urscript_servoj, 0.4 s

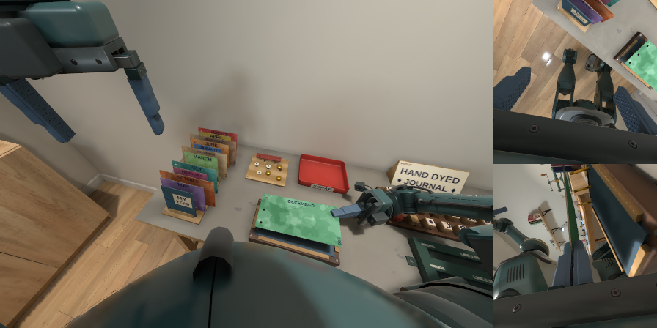R joints 75 84 -125 97 -1 75 -47, 282 -284 104, -2 100 -9, -4 -9 -100, 1. L joints 139 42 -100 114 -47 97 -109, 321 145 400, 0 0 -100, 0 -100 0, 110. Torso joints 399. Base. Head -8 47. Camera 109 -11 527, 68 -10 -73, -14 -99 0
servoj([1.3114, 1.4628, -2.1769, 1.6977, -0.0108, 1.3036, -0.8225]) # right
rq_move(253) # right
servoj([2.4293, 0.7284, -1.7452, 1.9810, -0.8275, 1.6953, -1.8968]) # left
rq_move(0) # left
set_torso([0.399])
set_base([0.000, 0.000, 0.0000])
set_head([-0.1404, 0.8126])

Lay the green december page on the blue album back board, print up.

servoj([1.2757, 1.4239, -2.1857, 1.6595, 0.0099, 1.3028, -0.8588]) # right
rq_move(254) # right
